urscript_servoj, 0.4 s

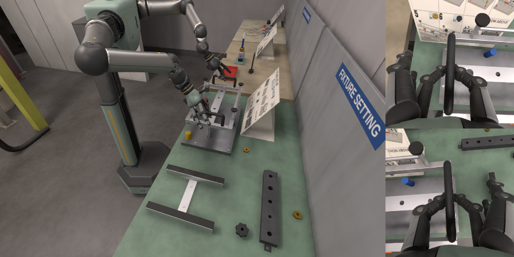R joints 97 79 -114 122 -48 -40 -134, 551 -429 228, 61 -19 -77, -28 -96 1, 0, tips 0 -8 144, 23 77 145, 0 3 144, -23 77 145. L joints 94 14 -111 92 -47 -31 -125, 667 -34 222, 61 -19 -77, -29 -96 1, 0, tips 0 9 144, 23 -78 145, 0 0 145, -23 -78 145. Torso joints 895. Base. Camera 505 -1153 772, -3 75 -66, 100 3 -2
servoj([1.6881, 1.3818, -1.9857, 2.1215, -0.8436, -0.7040, -2.3410]) # right
rq_move(255) # right
set_thumb([0.000, -0.008, 0.144]) # right
set_index([0.023, 0.077, 0.145]) # right
set_middle([0.000, 0.003, 0.144]) # right
set_ring([-0.023, 0.077, 0.145]) # right
servoj([1.6344, 0.2485, -1.9353, 1.6000, -0.8288, -0.5446, -2.1831]) # left
rq_move(255) # left
set_thumb([0.000, 0.009, 0.144]) # left
set_index([0.023, -0.078, 0.145]) # left
set_middle([0.000, 0.000, 0.145]) # left
set_ring([-0.023, -0.078, 0.145]) # left
set_torso([0.895])
set_base([0.000, 0.000, 0.0000])

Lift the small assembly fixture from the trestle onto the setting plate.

servoj([1.6932, 1.3894, -1.9814, 2.1317, -0.8512, -0.7034, -2.3378]) # right
set_thumb([0.000, 0.017, 0.129]) # right
set_index([0.023, 0.078, 0.145]) # right
set_middle([0.000, -0.028, 0.122]) # right
servoj([1.6388, 0.2554, -1.9327, 1.6120, -0.8346, -0.5476, -2.1781]) # left
set_thumb([0.000, -0.017, 0.129]) # left
set_middle([0.000, 0.034, 0.119]) # left
